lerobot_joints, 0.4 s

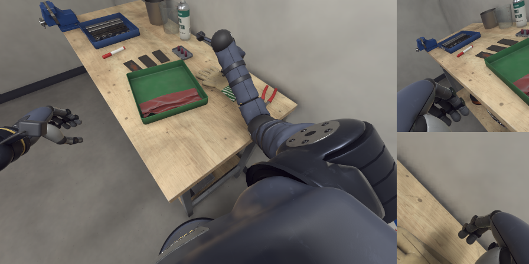R joints 30 30 7 90 -14 -96 53, 557 -556 68, 9 -14 -99, 28 -95 16, 68, tips 15 5 125, 23 89 126, 6 88 126, -10 40 66, -21 39 59. L joints 101 49 -106 127 -138 47 -90, 510 61 158, 14 -36 -92, -94 25 -24, 36, tips 15 -21 124, 21 -73 126, 4 -73 125, -13 -73 122, -28 -75 109. Torso joints 727. Camera 107 -43 527, 45 -34 -82, -61 -80 0
{"right_j1.pos": 29.8, "right_j2.pos": 30.4, "right_j3.pos": 6.6, "right_j4.pos": 89.7, "right_j5.pos": -13.6, "right_j6.pos": -96.0, "right_j7.pos": 52.7, "right_grip.pos": 71, "right_thumb_x.pos": 15.2, "right_thumb_y.pos": 5.4, "right_thumb_z.pos": 124.7, "right_index_x.pos": 23.5, "right_index_y.pos": 88.7, "right_index_z.pos": 126.2, "right_middle_x.pos": 6.2, "right_middle_y.pos": 88.5, "right_middle_z.pos": 125.8, "right_ring_x.pos": -9.7, "right_ring_y.pos": 39.7, "right_ring_z.pos": 65.9, "right_little_x.pos": -20.9, "right_little_y.pos": 39.2, "right_little_z.pos": 59.4, "left_j1.pos": 101.2, "left_j2.pos": 49.0, "left_j3.pos": -106.5, "left_j4.pos": 126.5, "left_j5.pos": -138.4, "left_j6.pos": 46.8, "left_j7.pos": -90.3, "left_grip.pos": 38, "left_thumb_x.pos": 15.3, "left_thumb_y.pos": -21.1, "left_thumb_z.pos": 124.2, "left_index_x.pos": 21.2, "left_index_y.pos": -72.7, "left_index_z.pos": 125.6, "left_middle_x.pos": 4.0, "left_middle_y.pos": -72.6, "left_middle_z.pos": 125.3, "left_ring_x.pos": -13.0, "left_ring_y.pos": -72.6, "left_ring_z.pos": 122.0, "left_little_x.pos": -27.7, "left_little_y.pos": -75.2, "left_little_z.pos": 109.0, "t1.pos": 726.9}

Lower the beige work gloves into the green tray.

{"right_j1.pos": 25.9, "right_j2.pos": 33.1, "right_j3.pos": 7.5, "right_j4.pos": 93.5, "right_j5.pos": -5.4, "right_j6.pos": -90.1, "right_j7.pos": 42.7, "right_grip.pos": 99, "right_thumb_x.pos": 15.2, "right_thumb_y.pos": -8.6, "right_thumb_z.pos": 124.5, "right_index_x.pos": 23.5, "right_index_y.pos": 101.5, "right_index_z.pos": 125.7, "right_middle_x.pos": 6.2, "right_middle_y.pos": 101.0, "right_middle_z.pos": 125.7, "right_ring_x.pos": -9.8, "right_ring_y.pos": 39.8, "right_ring_z.pos": 65.3, "right_little_x.pos": -21.5, "right_little_y.pos": 39.3, "right_little_z.pos": 58.8, "left_j1.pos": 101.2, "left_j2.pos": 49.0, "left_j3.pos": -106.5, "left_j4.pos": 126.5, "left_j5.pos": -138.4, "left_j6.pos": 46.8, "left_j7.pos": -90.2, "left_grip.pos": 38, "left_thumb_x.pos": 15.2, "left_thumb_y.pos": -21.4, "left_thumb_z.pos": 124.2, "left_index_x.pos": 20.7, "left_index_y.pos": -72.6, "left_index_z.pos": 126.0, "left_middle_x.pos": 4.1, "left_middle_y.pos": -73.2, "left_middle_z.pos": 125.3, "left_ring_x.pos": -13.0, "left_ring_y.pos": -72.8, "left_ring_z.pos": 122.1, "left_little_x.pos": -27.7, "left_little_y.pos": -75.2, "left_little_z.pos": 109.0, "t1.pos": 726.9}
